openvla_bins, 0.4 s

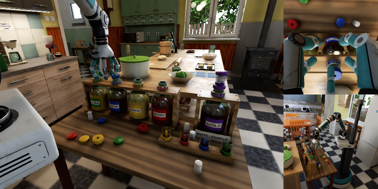R -182 -100 776, 4 91 40, -21 -39 90, 67, tips 0 -41 146, 39 -13 147, 24 34 147, -24 34 146, -39 -13 147. Base. Camera 491, -3 -92 -40

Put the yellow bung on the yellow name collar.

118 200 100 128 128 128 111 128 127 128 128 128 128 128 128 128 128 128 128 128 128 128 128 128 128
